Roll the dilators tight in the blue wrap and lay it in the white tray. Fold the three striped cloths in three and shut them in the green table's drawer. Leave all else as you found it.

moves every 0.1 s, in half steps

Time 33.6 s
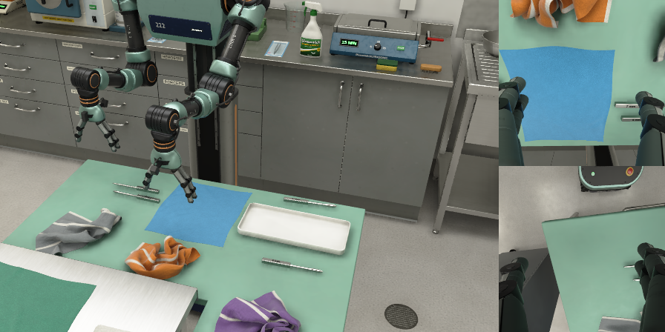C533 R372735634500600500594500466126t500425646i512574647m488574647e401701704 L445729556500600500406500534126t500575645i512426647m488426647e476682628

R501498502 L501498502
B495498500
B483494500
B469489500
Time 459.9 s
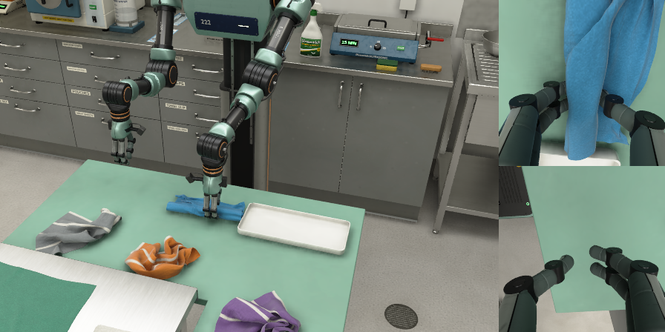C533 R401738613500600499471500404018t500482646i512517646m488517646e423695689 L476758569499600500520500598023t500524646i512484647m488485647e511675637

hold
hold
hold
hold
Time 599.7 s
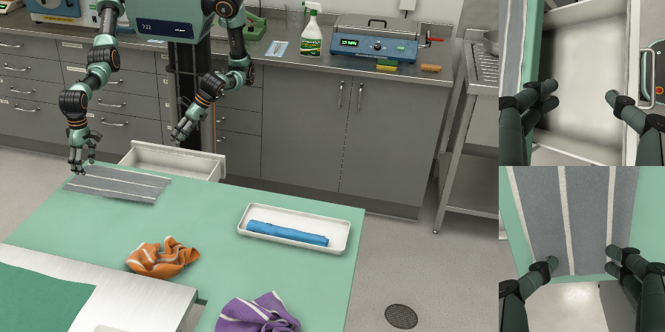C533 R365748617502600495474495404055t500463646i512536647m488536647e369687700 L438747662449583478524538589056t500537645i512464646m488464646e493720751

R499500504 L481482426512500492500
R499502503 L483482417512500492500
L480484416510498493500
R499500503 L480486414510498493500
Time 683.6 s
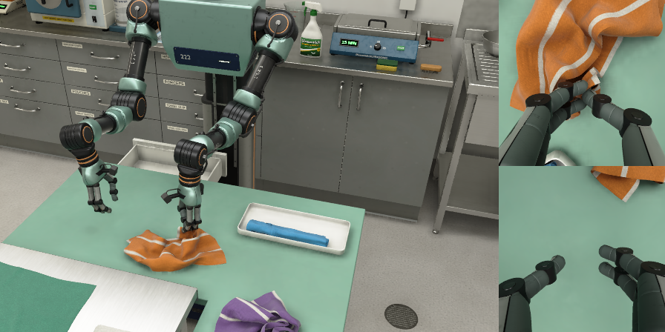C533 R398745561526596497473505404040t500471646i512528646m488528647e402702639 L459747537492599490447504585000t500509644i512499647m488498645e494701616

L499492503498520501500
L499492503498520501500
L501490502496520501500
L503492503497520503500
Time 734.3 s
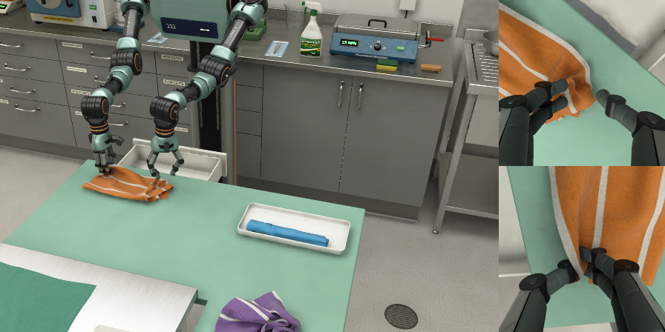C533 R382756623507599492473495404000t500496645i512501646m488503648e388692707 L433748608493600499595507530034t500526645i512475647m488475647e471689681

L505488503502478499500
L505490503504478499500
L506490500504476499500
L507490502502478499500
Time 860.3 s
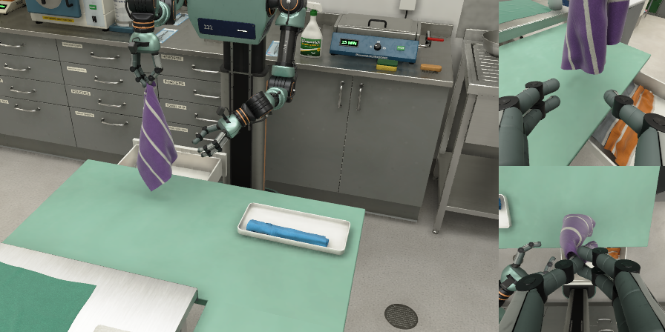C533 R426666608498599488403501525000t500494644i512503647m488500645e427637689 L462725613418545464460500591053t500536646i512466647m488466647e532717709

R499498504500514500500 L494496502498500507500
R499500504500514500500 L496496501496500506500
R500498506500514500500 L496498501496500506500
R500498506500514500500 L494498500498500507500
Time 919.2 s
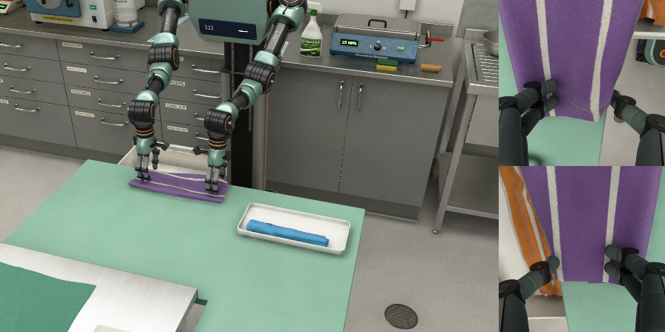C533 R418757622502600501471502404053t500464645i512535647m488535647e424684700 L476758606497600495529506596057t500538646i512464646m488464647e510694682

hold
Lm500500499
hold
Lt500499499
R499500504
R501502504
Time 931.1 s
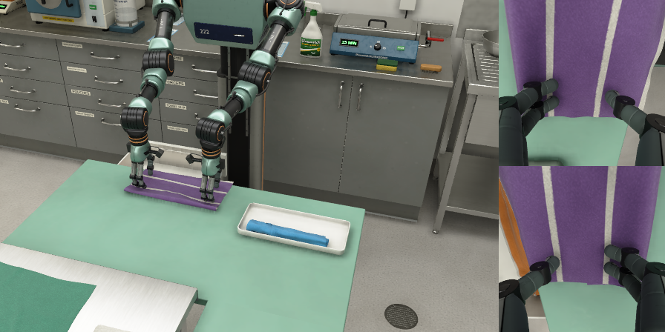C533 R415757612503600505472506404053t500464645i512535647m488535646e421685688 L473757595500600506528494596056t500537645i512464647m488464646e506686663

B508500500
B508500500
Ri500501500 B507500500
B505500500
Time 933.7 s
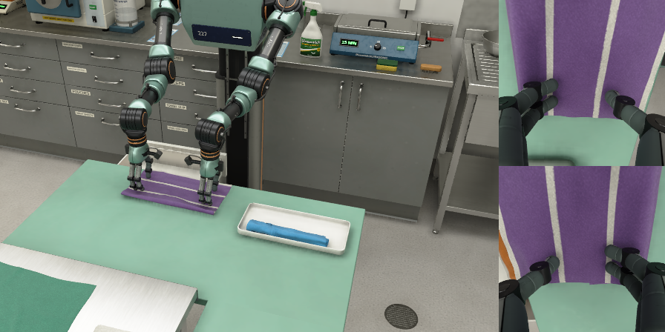C533 R414757609503600500472501404054t500464645i512535646m488537647e422692688 L472757591498600502528499596057t500537645i512464647m488463647e505692663

R504494507494500502500 L500494506494500502500
R502496506496500501500 L499496504496500501500
hold
hold
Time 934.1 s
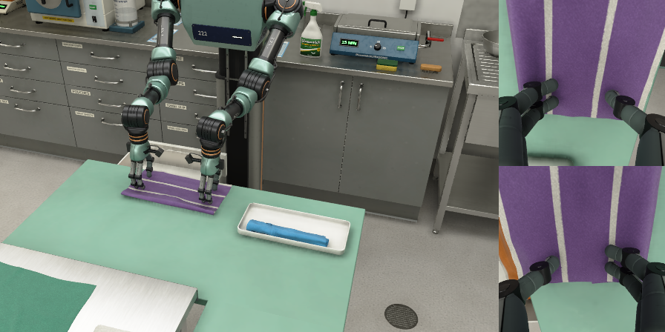C533 R415756610502600497472498404054t500464645i512535646m488536647e423695691 L472756591497600499528502596056t500537645i512464647m488464646e506695666

R501498502
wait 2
R501500502 L501500504
R501504502 L501502504
R501504502 L501504502
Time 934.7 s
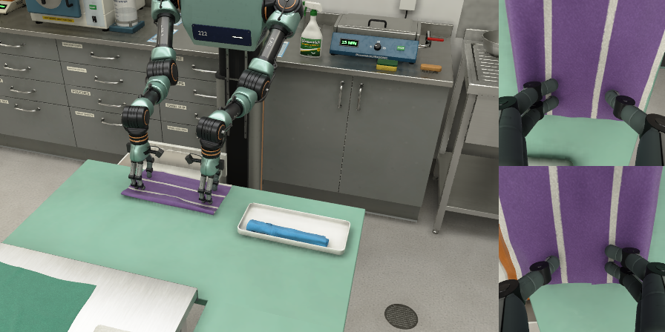C533 R415757610502600497472498404054t500464645i512535646m488536647e423695691 L472757591497600499528502596056t500537645i512464647m488464646e506695666

R499504504 L501504502
R499504504 L501504502
R501506504 L501504504
R501506504 L501504504
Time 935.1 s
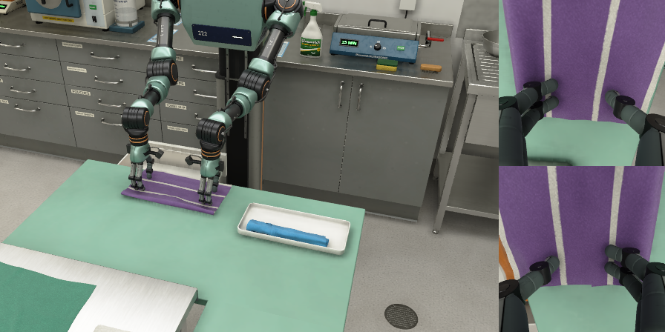C533 R415758610502600497472497404054t500464645i512535646m488536647e423695691 L472758591497600499528502596056t500537645i512464647m488464646e506694665

L501506502
Rm500499499 L501506502
R501506502 Lt500501501
Lm500500501
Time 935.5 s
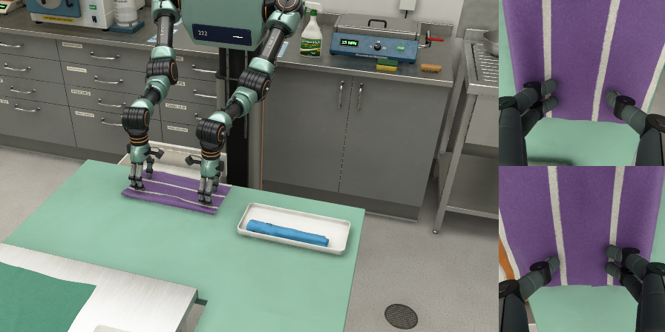C533 R415758610502600497472497404053t500465645i512535646m488536646e423694690 L472758591497600498528502596056t500537645i512464646m488464646e506694665

Rm500499500
Rt500503501i500496501m500496501 Lt500496500i500504500m500504500
Rt500504500 Lt500495500i500505500m500505500
Rt500505500i500495500m500495500
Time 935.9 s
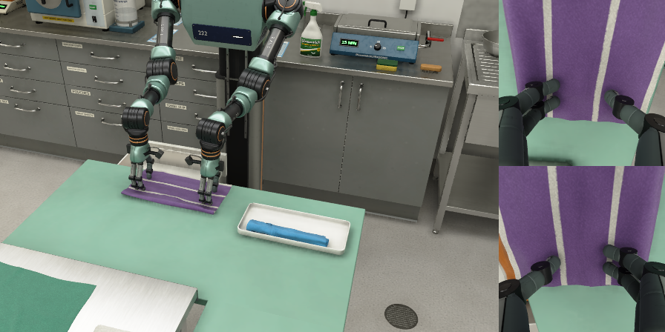C533 R415758610502600497472498404049t500466645i512532647m488533647e423694690 L472758591497600499528502596052t500536646i512467647m488466646e506694665

Rt500505500i500495500m500495500 Lt500495500i500505500m500505500
Rt500505500i500494500m500495500 L501504502t500495500i500505500m500505500
Ri500495500m500495500 Lt500495500i500505500
Rt500505500i500495500m500495500 Lt500495500i500505500m500504500
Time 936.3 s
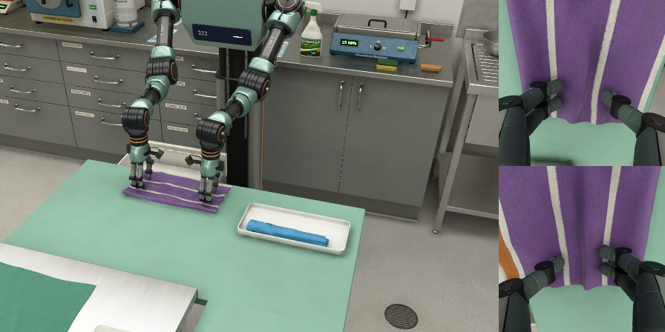C533 R415758609502600497472498404039t500471645i512527647m488528646e423694690 L472758591497600499528502596044t500532646i512472647m488471646e506694665

Ri500494500m500495500 Lt500495500i500505500m500504500
Rt500504500m500495500 L501506504t500495500i500505500m500504500
Rt500504500i500494500m500496500 Lt500495500i500505500m500504500
Rt500504500i500494499m500496500 Lt500495500i500505500m500504500
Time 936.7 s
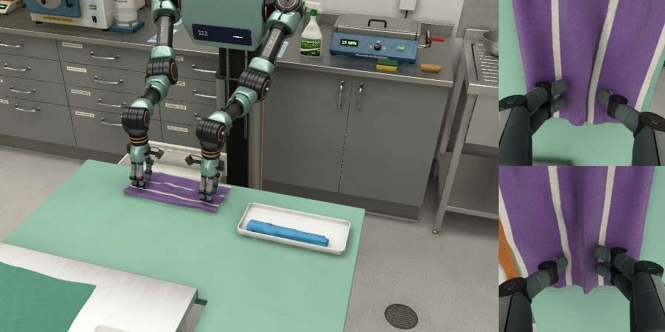C533 R415758610502600497472498404030t500475645i512521647m488523646e423694690 L472758592497600499528502596036t500528646i512477647m488475646e506694665

Rt500504500m500496500 Lt500495500i500505500m500504500
Rt500504500i500495500m500496500 Lt500495500i500505500m500504501
Rt500504500i500496500m500496500 L500504500t500495500i500505500m500504501
Rt500504500i500496500m500496500 Lt500494500i500505500m500504500
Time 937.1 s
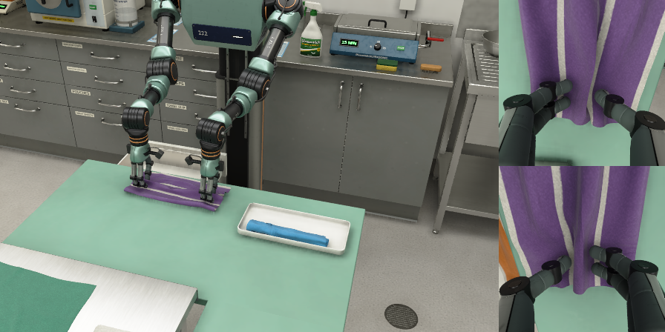C533 R415758609502600497472498404020t500479645i512516646m488518646e423694690 L472758591497600499528502596026t500523646i512482647m488479647e506694665

Ri500495500m500496501 Lt500494500i500505500m500505500
Rt500503501 L501506504t500494500i500505500m500505500
Rt500503501i500496501m500496501 Lt500494500i500505500m500504500
Rt500504500i500495500m500496500 Lt500494500i500505500m500504500
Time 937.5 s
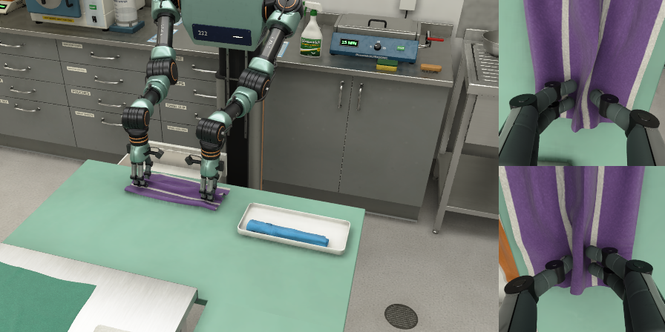C533 R415758609502600497472497404014t500483645i512513647m488515647e423694690 L472758591497600499528502596016t500518646i512486647m488484646e506694665

Rt500505500i500495500m500495500 Lt500494500i500505500m500504500
Rt500505500i500494500m500495500 Lt500494500i500505500m500504501
Rt500504500i500495500m500496500 Lt500494500i500506500m500504501
Rt500504500i500495500m500496500 Lt500494499m500505500
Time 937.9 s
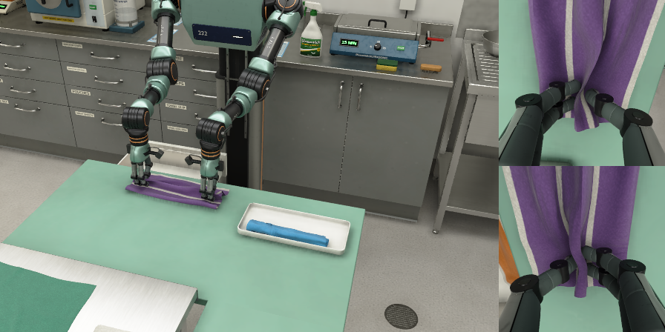C533 R415758609502600497472497404002t500488645i512506647m488509646e423694690 L471758591497600498528502596005t500512646i512491647m488489647e506694665

Rt500504500i500495500m500496500 L503506503t500494500i500506500m500505500
Rt500505500i500494500m500496500 Lt500494499i500506499m500505500
Rt500500499m500495500 Lt500494499i500507499m500505500
R501506504t500500499i500498499m500494500 Lt500498499i500502499m500506500
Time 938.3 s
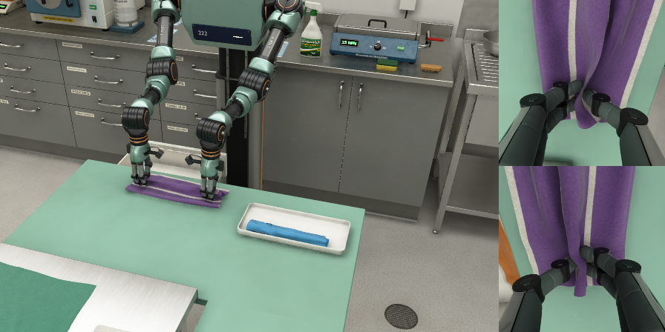C533 R415757609502600496472497404001t500487646i512504648m488507647e423694690 L472757591497600498528503596000t500509647i512494648m488493647e506694665

Rm500493499 L501506504m500506500
Rt500502499i500497499m500498499 Lm500506500
Rt500512495i500490496m500493496 Lt500488495i500510496m500507496
Rt500522489i500482491m500486492 Lt500478489i500517492m500513492
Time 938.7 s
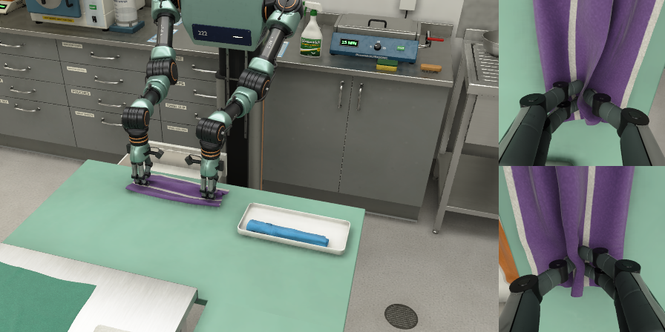C533 R415757609502600497472497404001t500486646i512503647m488505647e423694690 L471757591497600498528503596000t500510646i512494647m488496647e506694665

Rt500528485i500478488m500480489 Lt500471483i500522488m500519488
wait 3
R499506504
hold
L503506503
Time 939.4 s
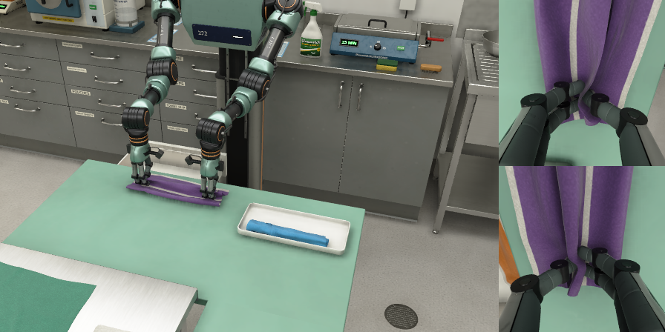C533 R415758609502600496472497404000t500488645i512502647m488504646e423695690 L472758591497600498528503596000t500508646i512496646m488497646e506694665

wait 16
R499502504 L501504504
R499498504 L501500504
R499490504 L503490503
R499480504500500500500 L503480503
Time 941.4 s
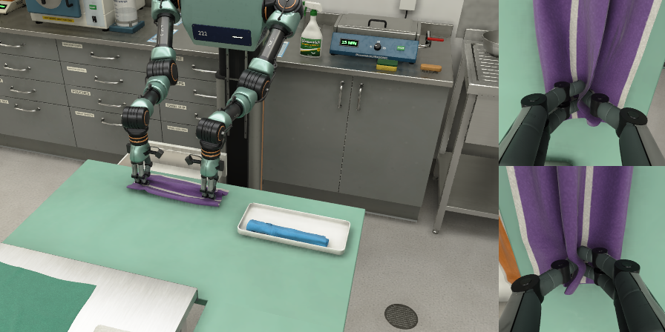C533 R414757610502600497472498404000t500489645i512502647m488503646e423695691 L472757591497600499528502596000t500507645i512496646m488497646e506694665

R501470502m500482490 L503468503
R501462502 L501460504501502502500
R499458503 L501458504
R499460504502500499500 L501460504
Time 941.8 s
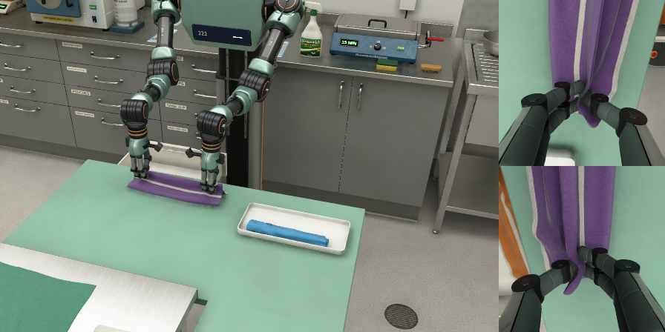C533 R414751610502600497471497404000t500489645i512502647m488503646e424695691 L472751592496600499529502596000t500507645i512496646m488497646e506695666

R499460503 L501460504502500499500
R500460500502500499500 L501460502
R500460500502500499500 L501458502
R499460503502500499500 L501460504502500499500
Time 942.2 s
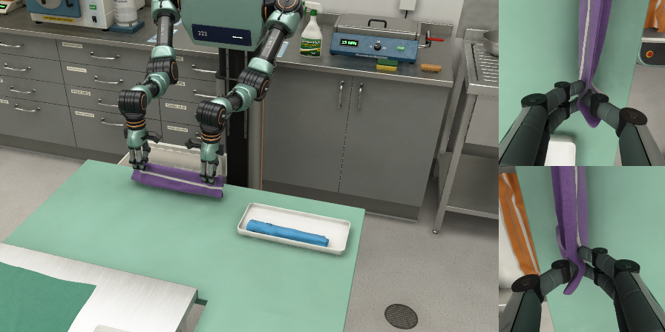C533 R414743609503600498471499404000t500489645i512502647m488503646e424693689 L472743592496600500529501596000t500507645i512496646m488497646e505694665

R499464504502500499500 L502466506
R501470502 L501472504
R501480502 L501480504
R501488502 L501486504
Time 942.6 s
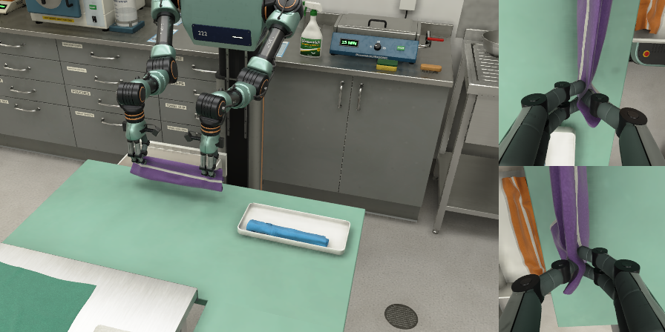C533 R414736609503600499471500404000t500489645i512502647m488503646e424691688 L472737592496600501529500596000t500507645i512496646m488497646e504693664

hold
hold
L503498501
hold
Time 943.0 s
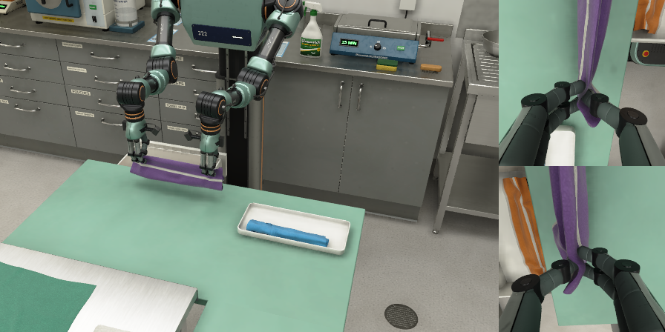C533 R414736609503600499471500404000t500489645i512502647m488503646e424691688 L472736592496600501529500596000t500507645i512496646m488497646e504692664

hold
hold
L501498502
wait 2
L501500502
B499499500
B494493500
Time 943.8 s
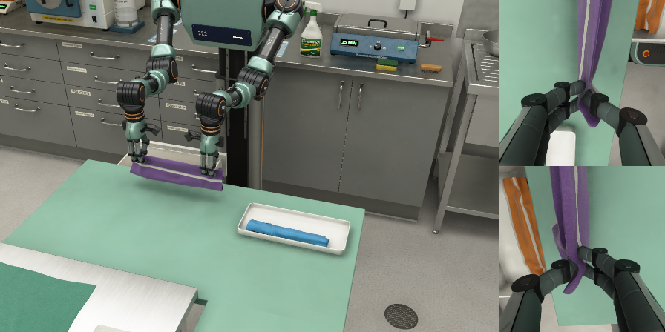C533 R414736609503600499471500404000t500489645i512502647m488503646e424691688 L472736592496600501529500596000t500507645i512496646m488497646e504692664

B486483500
B476471500
R492494513 L494490513499500498500 B469462499
B463455499
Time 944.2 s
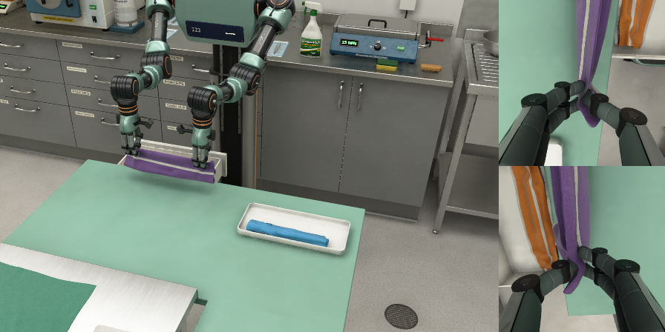C533 R407736620503600499471500404000t500489645i512502647m488503646e416692700 L465736603496600501529500596000t500507645i512496646m488497646e496693676

B461452499
B462454499
B467460499
B474467500
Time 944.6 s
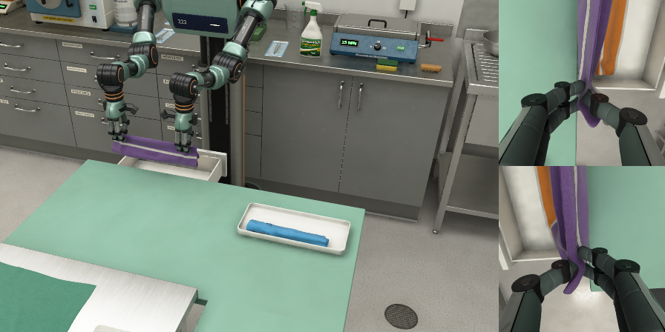C533 R390735644503600499471500404000t500489645i512502647m488503646e401691720 L448735627497600501529500596000t500507645i512496646m488497646e482692696

B482477500
B491489500
hold
hold
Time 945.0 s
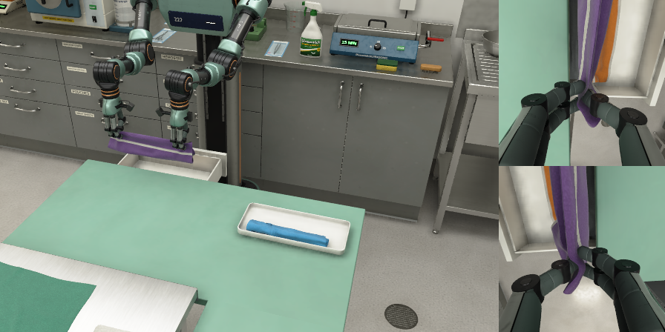C533 R387736648503600499471500404000t500489645i512502647m488503646e397691727 L445736631497600501529500596000t500507645i512496646m488497646e477692702

hold
hold
hold
hold
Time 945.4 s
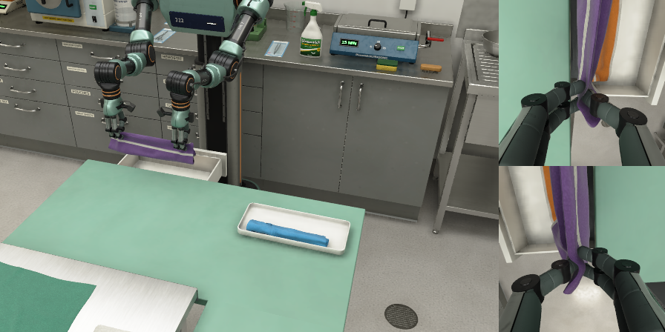C533 R387735648503600499471500404000t500489645i512502647m488503646e397691727 L445736630497600501529500596000t500507645i512496646m488497646e478692702

hold
hold
hold
hold
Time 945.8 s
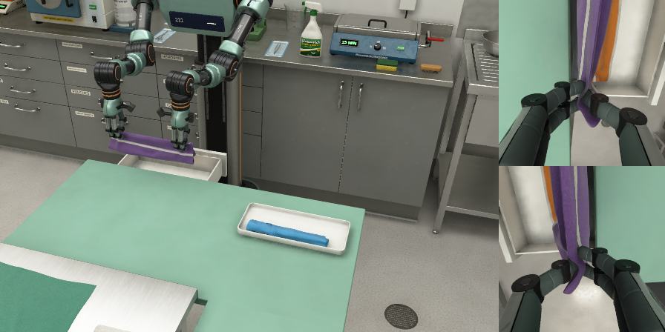C533 R387736648503600499471500404000t500489645i512502647m488503646e397691727 L445736630497600501529500596000t500507645i512496646m488497646e477692702

hold
hold
R501498504
R502500506 L502500506
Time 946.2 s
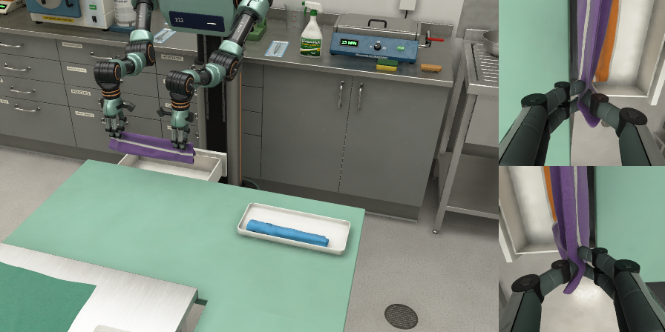C533 R387736648503600499471500404000t500489645i512502647m488503646e397691727 L445736631497600501529500596000t500507645i512496646m488497646e477692702

R503502508502500499500 L504502507502500499500
R506504513503500497500 L506504513
R508508518503500495500 L510506518504500499500
R511514526504500494500 L513512525506500498500
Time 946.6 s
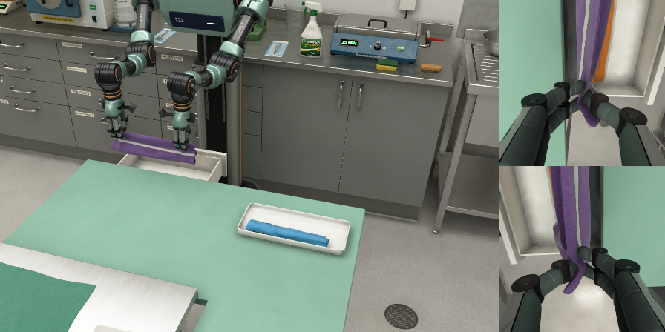C533 R389737651505600501471503404000t500489645i512502647m488503646e397693728 L447737633498600503529497596000t500507645i512496646m488497646e478694704

R514516529506500492500 L514516529507500496500
R517520532508500491500 L515522533507500496500
R515522533506500492500 L515522533509500497500
R516526537508500491500 L515526533509500497500
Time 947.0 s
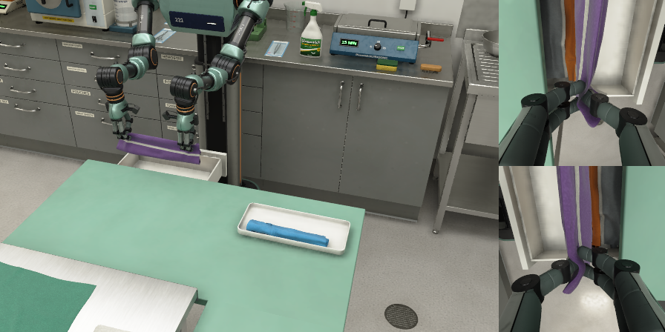C533 R392742657511599506471509405000t500489645i512502647m488503646e398697731 L450742640500600510529491595000t500507645i512496646m488497646e479697707

R514524535508500491500 L515524531509500497500
R513526534508500491500 L513526534509500495500
R513528532508500491500 L513526532509500495500
R510528530508500493500 L511528532509500497500
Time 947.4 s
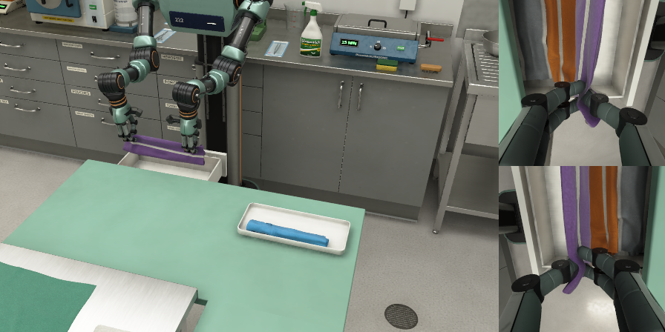C533 R395748664518598511472516405000t500489645i512502647m488503646e399701735 L452748646503599516529484594000t500507645i512496646m488496646e480701710

R510530530509500495500 L512530530508500497500
R510532530508500497500 L510534530508500497500
R508534531508500497500 L509534528508500497500
R508534529508500497500 L508534529509500497500
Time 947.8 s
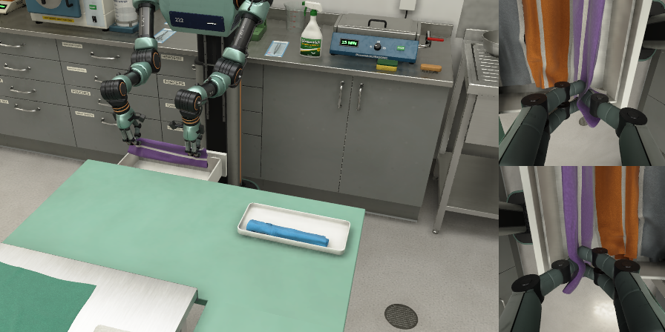C533 R397755670520597517472522406000t500490645i512502647m488503646e399704738 L454755651505598521528478593000t500507645i512496646m488496646e481704713

R507534527508500497500 L508534529508500497500
R508534529508500497500 L508534529508500497500
R508534529509500497500 L508534529508500499500
R508532529509500497500 L509530528510500499500
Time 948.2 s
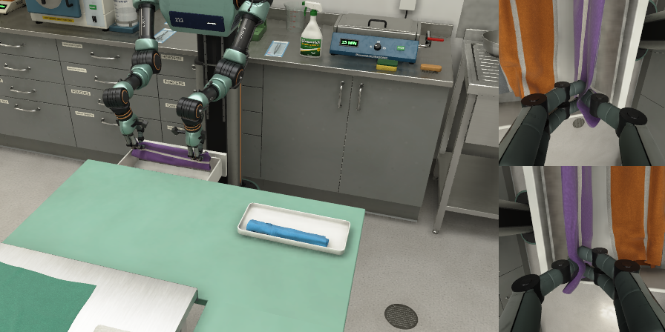C533 R398763676522595524473529408000t500490645i512502647m488503646e399706741 L456763658506596528528471592000t500507645i512496646m488496646e482706716

R508532531509500497500 L510532530509500497500
R508528529508500497500 L508528529508500497500
R507526527508500497500 L507526527508500497500
R508520523506500498500 L507520521508500497500
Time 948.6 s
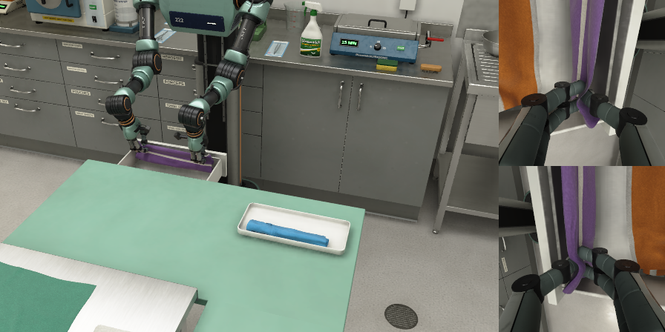C533 R400769681523593529473535410000t500490645i512502647m488503646e399707743 L457769663508594534527466590000t500507645i512496646m488496646e483707717

R506516517506500498500 L506516517
R504510511 L504510511502500499500
R501504508 L503506509502500499500
hold
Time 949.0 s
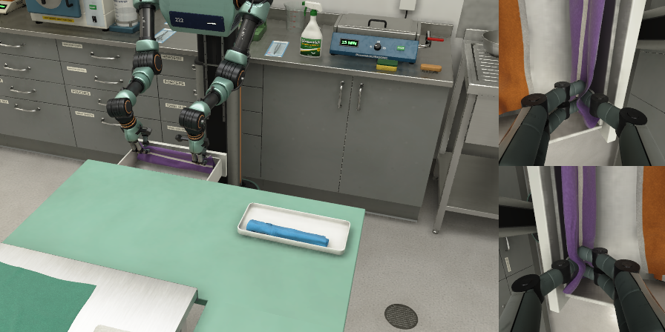C533 R401772684524592531474537411000t500490645i512502647m488503646e399708744 L458772666509593536527463589000t500507645i512496646m488496646e483708718

hold
hold
R500500500501500502500 L500500500
R500502500 L500502500
R499504498501500502500 L499504498
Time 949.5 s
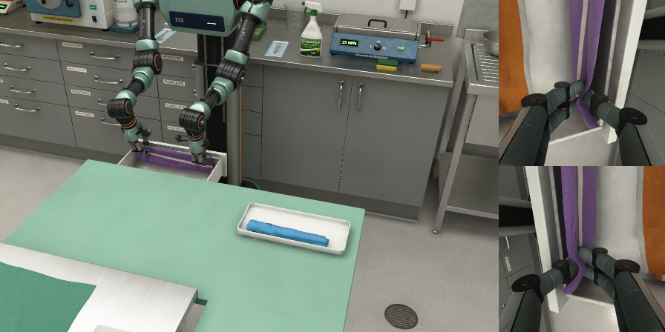C533 R401772684523592531473537411000t500490645i512502647m488503646e399708744 L458772666509593536527463589000t500507645i512496646m488496646e483707718

R499506496501500502500 L499506498
R498508494499500503500 L500508494498500501500
R497512492497500503500 L499510490496500501500
R496512487494500502500 L496510487494500502500
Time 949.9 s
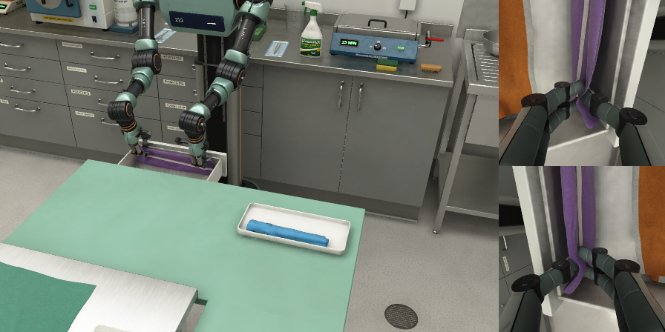C533 R400775682522593531473536411000t500490645i512502647m488503646e399706742 L458775664509593535527464589000t500507645i512496646m488496646e483706716

R495512485494500502500 L495512485494500502500
R495512485494500502500 L495512485494500502500
R495512485494500502500 L495512485494500502500
R495512485492500503500 L495512485492500503500
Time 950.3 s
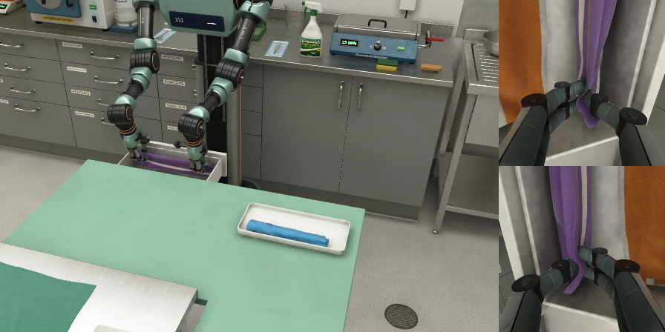C533 R399778678521594527472532410000t500490645i512502647m488503646e398705739 L457778660508595532527467591000t500507645i512496646m488496646e483705713

R495512485492500503500 L497512484492500503500
R496512487492500503500 L497512486492500503500
R495510485492500503500 L495510485491500503500
R495510485492500503500 L495510485492500503500
